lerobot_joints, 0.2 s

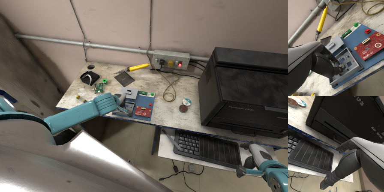R joints 2 29 -19 123 8 -75 31, 412 -232 68, 0 0 -100, 100 0 0, 96, tips 15 -12 123, 21 106 124, 4 106 125. L joints -8 40 -17 122 -1 -72 61, 376 322 37, 2 0 -100, -91 -41 -2, 0, tips 15 -37 124, 16 -55 125, 6 -45 63. Torso joints 329. Base. Head 31 53. Camera 123 38 626, 51 31 -80, 52 -85 0
{"right_j1.pos": 2.0, "right_j2.pos": 28.9, "right_j3.pos": -18.7, "right_j4.pos": 122.8, "right_j5.pos": 8.0, "right_j6.pos": -74.6, "right_j7.pos": 31.1, "right_grip.pos": 100, "right_thumb_x.pos": 15.0, "right_thumb_y.pos": -12.0, "right_thumb_z.pos": 123.1, "right_index_x.pos": 21.2, "right_index_y.pos": 105.6, "right_index_z.pos": 124.3, "right_middle_x.pos": 4.0, "right_middle_y.pos": 106.3, "right_middle_z.pos": 125.3, "left_j1.pos": -8.1, "left_j2.pos": 39.8, "left_j3.pos": -17.0, "left_j4.pos": 122.3, "left_j5.pos": -1.2, "left_j6.pos": -72.3, "left_j7.pos": 61.2, "left_grip.pos": 0, "left_thumb_x.pos": 15.3, "left_thumb_y.pos": -36.6, "left_thumb_z.pos": 123.9, "left_index_x.pos": 16.2, "left_index_y.pos": -55.0, "left_index_z.pos": 125.0, "left_middle_x.pos": 6.1, "left_middle_y.pos": -44.9, "left_middle_z.pos": 63.1, "t1.pos": 329.1, "forward.pos": 0.0, "left.pos": 0.0, "turn_left.pos": 0.0, "pan.pos": 31.4, "tilt.pos": 53.5}

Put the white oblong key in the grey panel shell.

{"right_j1.pos": 2.0, "right_j2.pos": 28.9, "right_j3.pos": -18.7, "right_j4.pos": 122.8, "right_j5.pos": 7.9, "right_j6.pos": -74.6, "right_j7.pos": 31.1, "right_grip.pos": 100, "right_thumb_x.pos": 15.0, "right_thumb_y.pos": -12.0, "right_thumb_z.pos": 123.1, "right_index_x.pos": 21.2, "right_index_y.pos": 105.6, "right_index_z.pos": 124.3, "right_middle_x.pos": 4.0, "right_middle_y.pos": 106.3, "right_middle_z.pos": 125.3, "left_j1.pos": -8.0, "left_j2.pos": 39.5, "left_j3.pos": -17.2, "left_j4.pos": 121.9, "left_j5.pos": -1.5, "left_j6.pos": -72.0, "left_j7.pos": 61.2, "left_grip.pos": 1, "left_thumb_x.pos": 16.4, "left_thumb_y.pos": -46.2, "left_thumb_z.pos": 121.0, "left_index_x.pos": 17.6, "left_index_y.pos": -46.4, "left_index_z.pos": 122.0, "left_middle_x.pos": 6.1, "left_middle_y.pos": -45.0, "left_middle_z.pos": 63.1, "t1.pos": 329.1, "forward.pos": -0.2, "left.pos": 0.0, "turn_left.pos": 0.0, "pan.pos": 31.4, "tilt.pos": 53.4}
